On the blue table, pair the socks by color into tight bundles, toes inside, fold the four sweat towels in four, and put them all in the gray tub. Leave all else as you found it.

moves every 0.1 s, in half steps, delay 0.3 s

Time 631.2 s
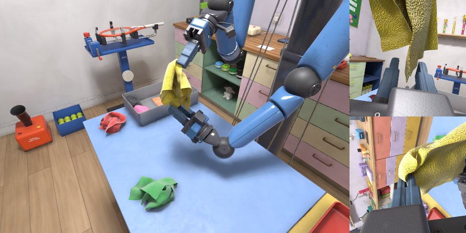C538 R505560386445559440526580554002e566582469 L496600393426456550556500583028e599576384

L500500500500500500472
hold
hold
hold
hold
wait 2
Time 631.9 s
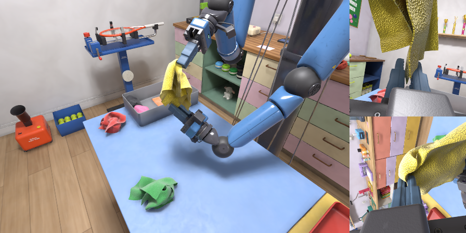C538 R505560386445559440526580554002e566582469 L496600394426456550556500583005e599576384

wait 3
L500500500500500500509
hold
L500498500500500500510
L501498501500500500504
L501500501500500500497
hold
hold
L500500500500500500510
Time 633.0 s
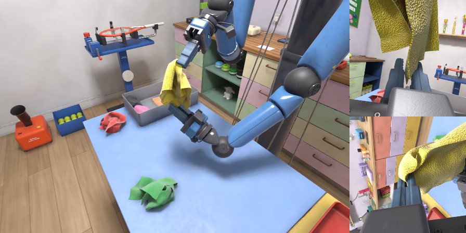C538 R505560386445559440526580554002e566582469 L496600394426456550556500583015e599576384

L501500499500500500504
hold
L504502499
L506504497
L506504497
